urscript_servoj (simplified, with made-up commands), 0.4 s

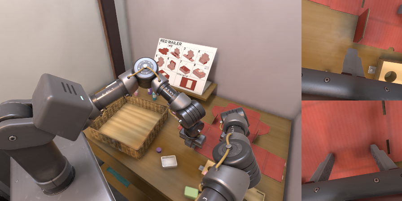R joints 94 -7 -122 37 -60 21 -54, 724 -62 17, 23 7 -97, 28 -96 0, 80. L joints 109 0 -117 94 -68 2 19, 559 44 63, 26 8 -96, 28 -96 0, 0. Torso joints 665. Base. Camera 132 -267 751, 42 66 -62, 82 -57 -5
right: servoj([1.6479, -0.1266, -2.1332, 0.6450, -1.0433, 0.3606, -0.9384])
right: rq_move(71)
left: servoj([1.9042, -0.0039, -2.0346, 1.6349, -1.1813, 0.0428, 0.3323])
left: rq_move(255)
set_torso([0.665])
set_base([0.000, 0.000, 0.0000])

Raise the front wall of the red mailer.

right: servoj([1.6072, -0.1574, -2.1730, 0.5680, -1.0173, 0.3936, -0.9555])
right: rq_move(70)
left: servoj([1.8655, -0.0144, -2.0548, 1.5978, -1.1653, 0.0219, 0.3090])
left: rq_move(252)
set_base([0.000, 0.000, 0.0007])
